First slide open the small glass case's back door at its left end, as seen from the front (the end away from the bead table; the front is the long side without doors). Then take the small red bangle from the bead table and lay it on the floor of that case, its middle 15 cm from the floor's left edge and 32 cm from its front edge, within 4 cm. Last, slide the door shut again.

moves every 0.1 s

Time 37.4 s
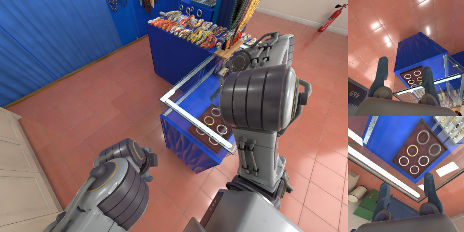C560 R549597335494600504598505521072e527531281 L476602268507599509487492599072e457533206 E452560

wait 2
R500501500e498498501 L500501500e499498501
Re497496503 Le497496502
Re495493504 Le496493504
Re494491506 Le495491505
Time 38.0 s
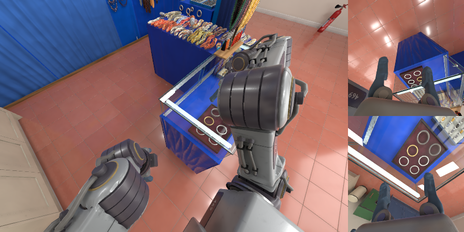C560 R549599335494600504598505521072e527532282 L476604268507599508487493599072e457533206 E452560

Re493489507 Le494488506
Re492487508 Le493486507
Re492485509 Le493484509
Re492484510 Le493483510
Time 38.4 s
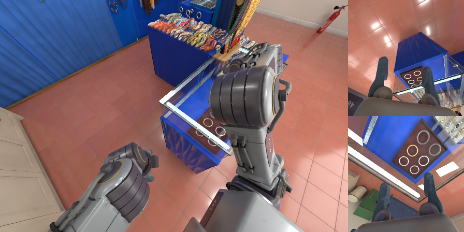C560 R549605335494600504598505521072e525534284 L476610268507599508487492599072e455536209 E452560

Re492483511 Le493483510
Re492483512 Le493483510
Re493484512 Le494483511
Re493484512 Le494484511
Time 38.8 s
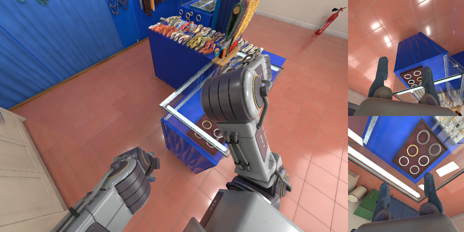C560 R549614335494600504598505521072e522538288 L476619268507599508487493599072e453539212 E452560

Re494484512 Le495484511
Re495485512 Le495485510
Re496487511 Le496487509
R500499500e497489509 L500499500e497489508
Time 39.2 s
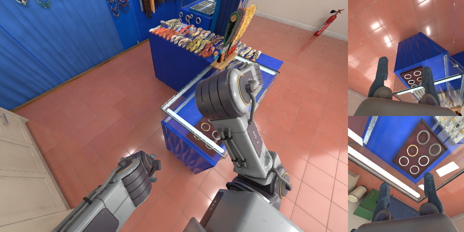C560 R549623335494600504598505521072e521542292 L476627268507599508487493599072e451543215 E452560

Re497491507 Le498491506
hold
Re499495504 Le499495503
hold
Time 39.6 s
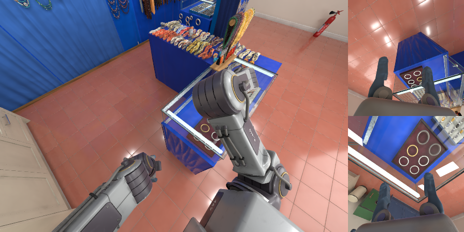C560 R549627335494600504598505521072e520544294 L475632268507599508487493599072e451545217 E452560

hold
R500499500
hold
hold
L498499499501504502500
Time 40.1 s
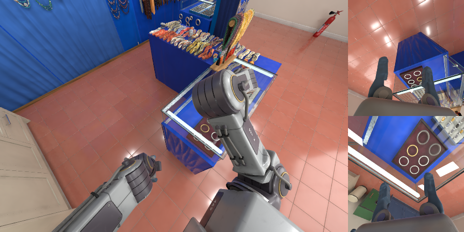C560 R549628335494600504598505521072e520544294 L476632268507599508487492599072e451545217 E452560

L496499498502509504500
L491498497504517507500
L487498496506524510500
L484497495508530513500
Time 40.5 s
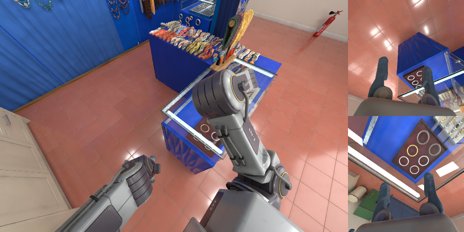C560 R549627335494600504598505521072e520544294 L473632268502599512502488599072e452543216 E452560

L483497494508534514500
L482497494509535515500
L482497495509536515500
L482496495509536515500
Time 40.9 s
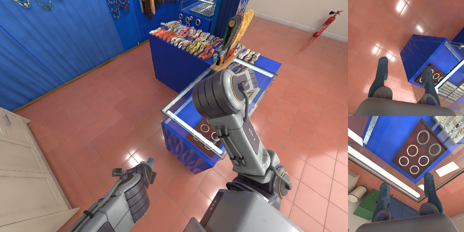C560 R549627335494600504598505521072e520544294 L468631266493597522540482590072e453539212 E452560

L482496495509536516500
L482496495509536516500
L483496494509536516500
L483496494509536515500
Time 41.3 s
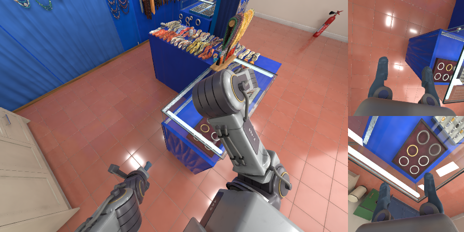C560 R549627335494600504598505521072e520544294 L462630264488593536574484565072e452536207 E452560

L484496494509535515500
L484496495508535515500
L485497495508533515500
L487498496507527512500
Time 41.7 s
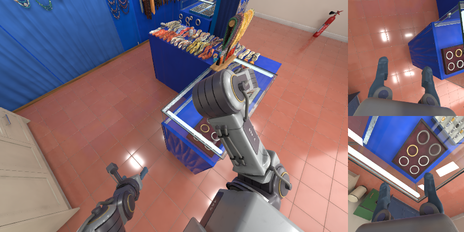C560 R549627335494600504598505521072e520544294 L457629263490587548595493532072e447535200 E452560

L490498497505520509500
L494499498503512505500
hold
hold
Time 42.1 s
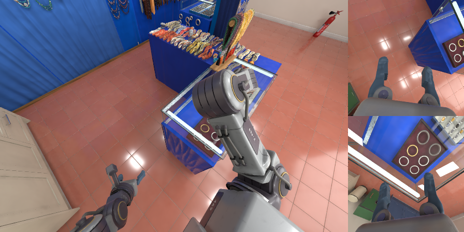C560 R549627335494600504598505521072e520544294 L455628262493584554599500514072e444536196 E452560

hold
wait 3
R500500500500502500500
R500501500499506501500
R500502500499511501500
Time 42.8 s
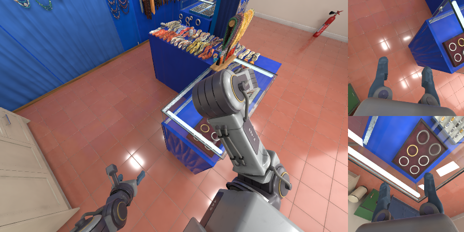C560 R549628335494600504598505519072e520544294 L455628262493584554599500514072e444536196 E452560

R499502500498517502500
R499503500498522502500
R498503500497528503500
R498504499497533504500
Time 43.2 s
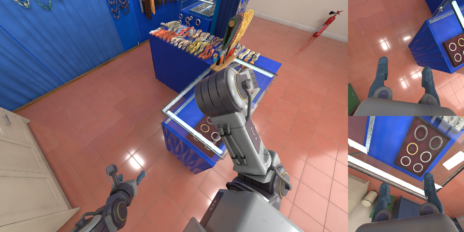C560 R549628335493600503600507497072e522543295 L455628262493584554599500514072e444536196 E452560

R497505499496539504500e512492502
R496505499495544505500
R495505500493548505500
R494505499492552505500
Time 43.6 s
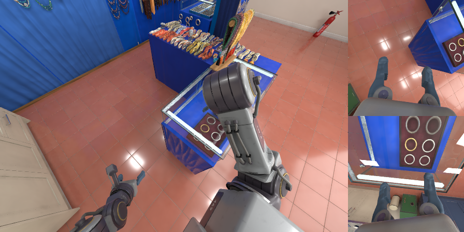C560 R548630335489599502588511454072e526541295 L455629262493584554599500514072e444536196 E452560

R493505499491556506500
R491506499489559506500e520491503
R490506499488562506500e522490503
R488505499486565506500
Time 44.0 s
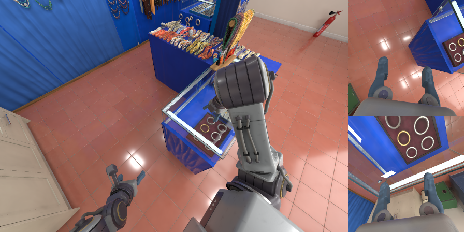C560 R545632334483598500544508411072e531539296 L455628262493584554599500514072e444536196 E452560

R487504499485567506500
R485504499483568506500
R484503499482569505500
R482502499480569505500e525493502
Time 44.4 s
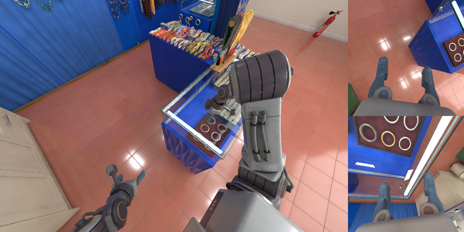C560 R541633334476597498473492404072e538536297 L455628262493584554599500514072e444536196 E452560

R481500499479569505500
R480499499478569506500
R480498499477568505500
R479497498475566505500
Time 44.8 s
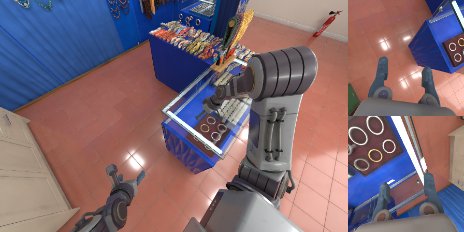C560 R535633334468595497418471451072e545534298 L455628262493584554599500514072e444536196 E452560

R479496498475564505500
R479495499474562505500
R479494499474559504500
R479493499474556504500e524499500
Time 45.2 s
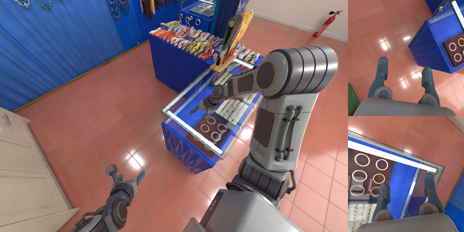C560 R528632333461592495410462522072e552534298 L455628262493584554599500514072e444536196 E452560

R480492499475552504500
R481491499476549504500
R483491499477545503500
R484491499478541503500
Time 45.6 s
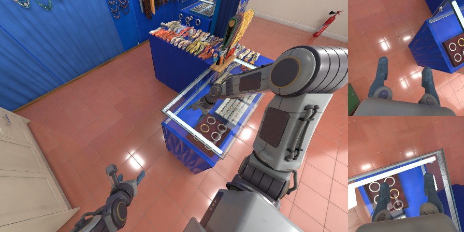C560 R522629333454589495438472574072e558533298 L455628262493584554599500514072e444536196 E452560

R485491499480537503500
R487492499482532502500
R489493499484528502500
R491494499486523502500
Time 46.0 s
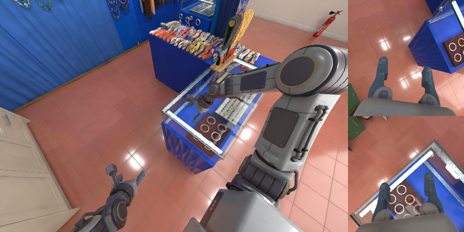C560 R518627333450586495471489595072e562533298 L455628262493584554599500514072e444536196 E452560

R492495499489518502500
R494496500492514501500
R496497500495509501500
R498498500497505500500
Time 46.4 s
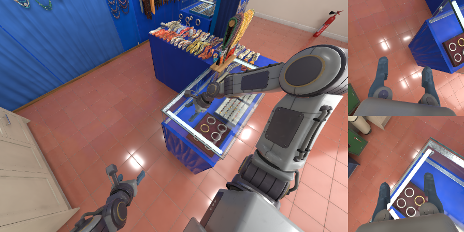C560 R516625333447585495488499599072e564534298 L455628262493584554599500514072e444536196 E452560

hold
hold
hold
hold
B500499500
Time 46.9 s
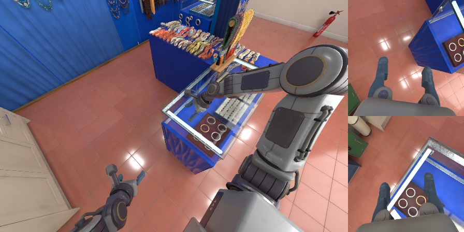C560 R515625333447585495490500599072e564534297 L455628262493584554599500514072e444536196 E452560

B500496500
B500492500
B500486500
B500481500
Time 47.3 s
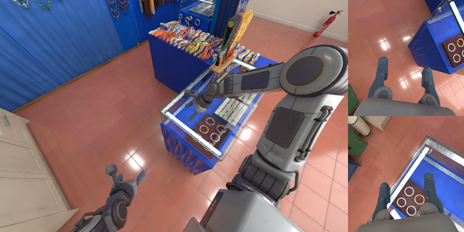C560 R515625333447585495490500599072e564534297 L455628262493584554599500514072e443536195 E452560

B500476499
B500472499
B500468500
B500463500
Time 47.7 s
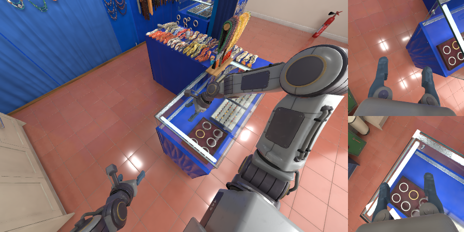C560 R515625333447585495490500599072e563534296 L455628262493584554599500514072e443536195 E452560

R500500500 B501459499
B501455499
B500451500
B500447500
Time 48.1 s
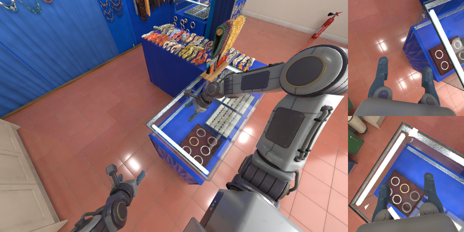C560 R515625332447585495490500599072e562534295 L455628262493584554599500514072e442536194 E452560

B500443499
B500440499
B500437499
B501435499
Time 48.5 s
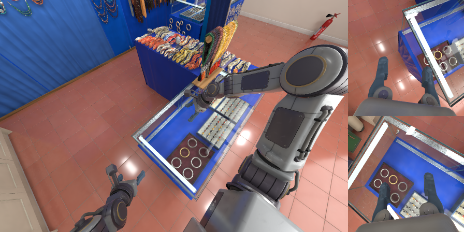C560 R515625332447585495490500599072e562534295 L455628262493584554599500514072e441536194 E452560

B501433499
B500430499
B500428499
B500427499
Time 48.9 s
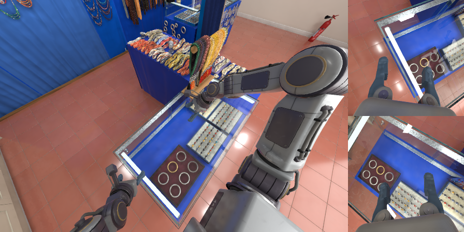C560 R515625333448585495490500599072e562534295 L455628262493584554599500514072e441536193 E452560

B501426499
B501424499
B500424499
B500424499
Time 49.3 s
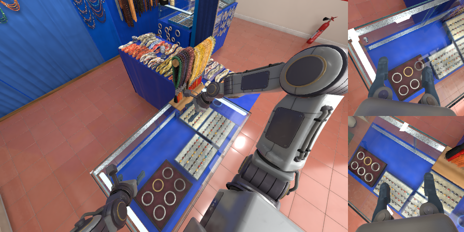C560 R515625333448585495490500599072e561534294 L455628262493584554599500514072e441536193 E452560

B500424499
B501424499
B501424499
B500425499
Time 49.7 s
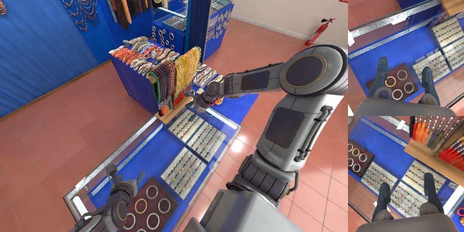C560 R515625333447585495490500599072e562534294 L455628262493584554599500514072e441536193 E452560

B500427499
B500429499
B500430499
B500432499
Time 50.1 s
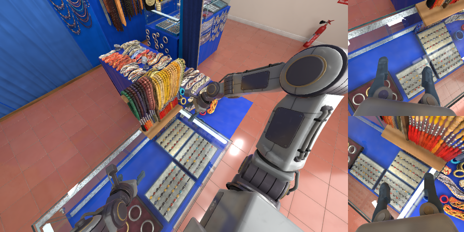C560 R515625333447585495490500599072e562534295 L455628262493584554599500514072e441536193 E452560

B501435499
B501438499
B500441499
B500444499
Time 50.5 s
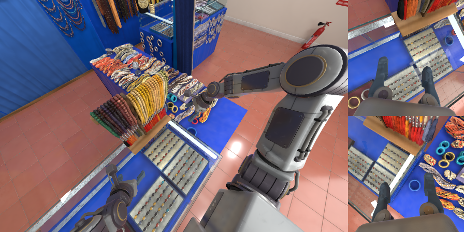C560 R515625333448585495490500599072e562534295 L455628262493584554599500514072e442536194 E452560

B500447499
B501451500
B500455500
B500459499
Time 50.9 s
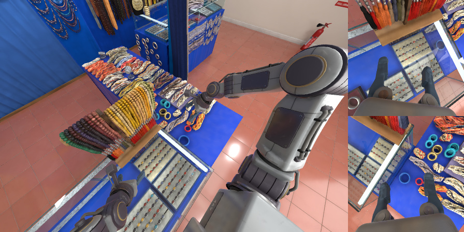C560 R515625333447585495490500599072e563534296 L455628262493584554599500514072e442536194 E452560

B500463499
B500468500
B500473500
B500477500
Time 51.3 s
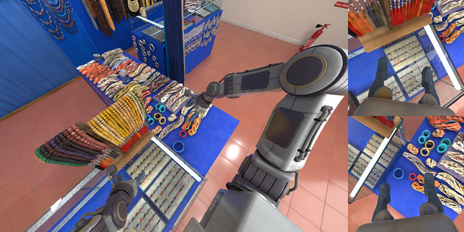C560 R515625333447585495490500599072e563534297 L455628262493584554599500514072e443536195 E452560

B501482500
B500487500
B500492499
B500496499
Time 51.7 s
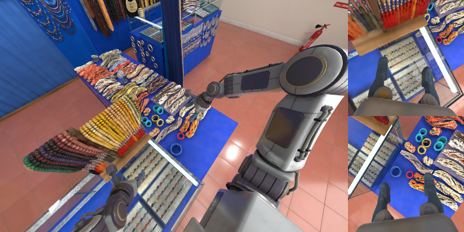C560 R516625333448585495490500599072e564534297 L455628262493584554599500514072e444536196 E452560

hold
hold
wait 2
E501500
E516502
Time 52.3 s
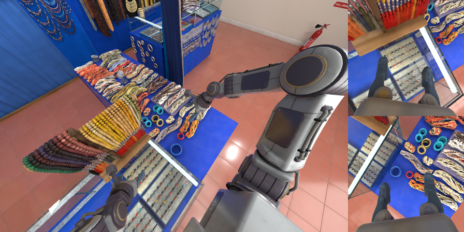C560 R516625333447585495490500599072e564534297 L455628262493584554599500514072e444536196 E452560

E545504
E578508
E601510
E605511
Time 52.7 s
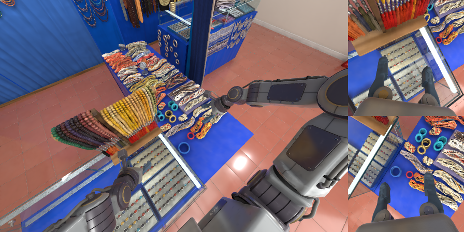C561 R539625325448585508516500599072e578533279 L463628273507584554599500488072e435536212 E467561

E589509
E558506
hold
hold
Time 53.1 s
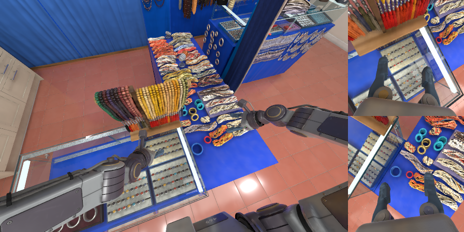C563 R564624309453585524545500589072e586533253 L475628282523584549591500458072e430535232 E484563

hold
hold
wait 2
R500508500500497500500e497504509
R499519501500492501500e496510520
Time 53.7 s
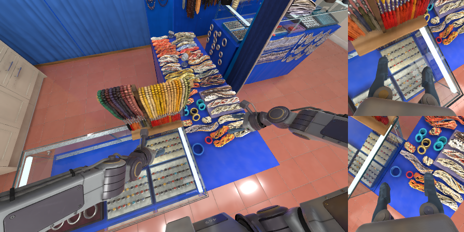C563 R565625308453585524546500589072e586533252 L475628282523584549590500457072e430535233 E485563

R498536502500485502500e500524535
R498551502500479502500
R498563502500474503500
R498570502501471503500
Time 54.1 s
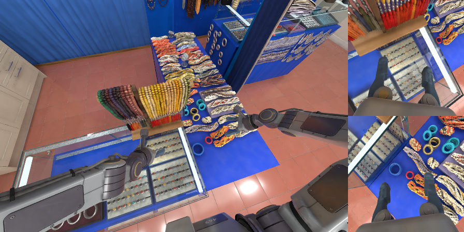C563 R564638309448584514527501596072e587543264 L475628282523584549590500457072e430535233 E485563

R498574502501470503500
R498575502501470503500
R498574502501471503500
R499570502501472503500
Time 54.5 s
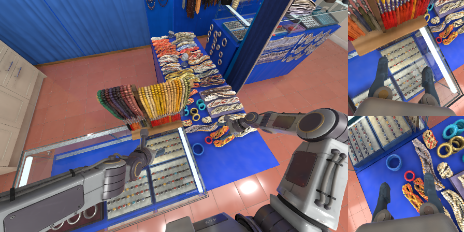C563 R563661310443582496495501600072e588564278 L475628282523584549590500457072e430535233 E485563

R500558501501477503500
R500544501501483502500
R500526500501490501500
R500513500
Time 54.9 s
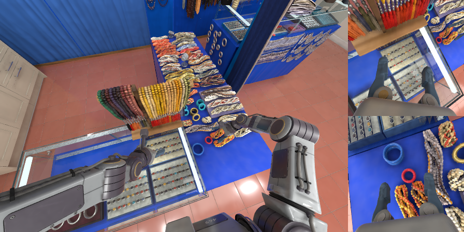C563 R563677310443581484473500596072e586582282 L475628282523584549590500457072e430535233 E485563

hold
hold
R500501500
hold
R500501500500500500494
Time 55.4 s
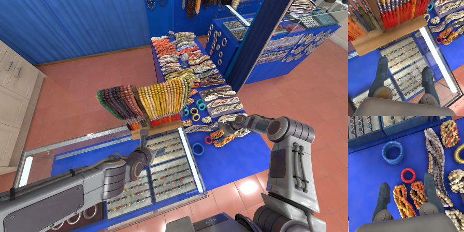C563 R563678310443581484472500596072e586584282 L475628282523584549590500457072e430535233 E485563

R498504500
R496510499
R492519497
R489528496
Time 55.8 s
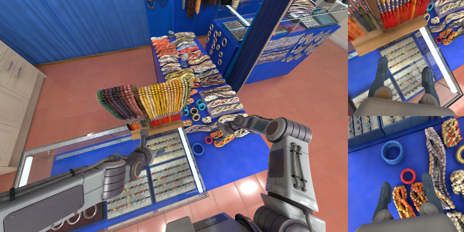C563 R562681310443581483472500596066e586586283 L475628282523584549590500457072e430535233 E485563

R487534495
R487537495
R488536495
R490534496
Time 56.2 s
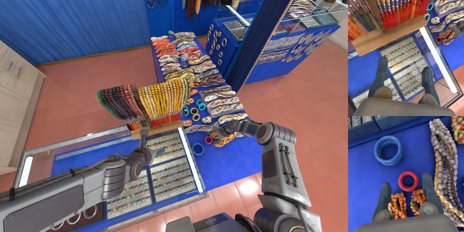C563 R558691308443581483472500596066e583596283 L475628282523584549590500457072e430535233 E485563

R492528497
R495522498
R498515499
R499510500500500499500
